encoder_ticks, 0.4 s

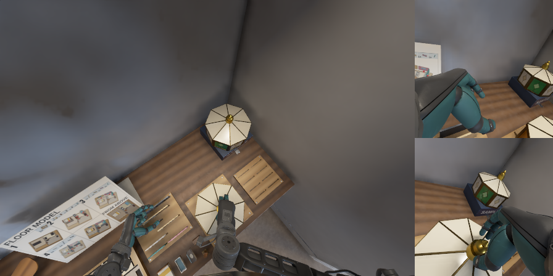R joints -22 26 -63 121 132 84 -93, 190 -65 953, 4 -1 -100, 95 -31 4, 43, tips 14 17 124, 24 74 125, 6 75 125, -10 40 65. L joints -37 73 -48 124 98 42 1, 199 216 988, 27 -69 -67, -93 -36 0, 32, tips 15 -14 124, 15 -79 126, 6 -44 75, -10 -40 66. Torso joints 680. Base. Head -7 69. Camera 216 -7 1739, 36 -4 -93, -12 -99 0
1794,2345,1336,3420,3552,3002,984,43,14,17,124,24,74,125,6,75,125,-10,40,65,1625,2879,1498,3456,3165,2528,2065,32,15,-14,124,15,-79,126,6,-44,75,-10,-40,66,680,0,0,2048,1971,2830

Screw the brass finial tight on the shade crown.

1979,2605,1235,3500,3828,2626,631,23,15,33,123,23,64,125,6,64,124,-10,40,65,1626,2879,1498,3456,3165,2528,2064,32,15,-14,124,15,-79,126,6,-44,75,-10,-40,66,680,0,0,2048,1971,2830
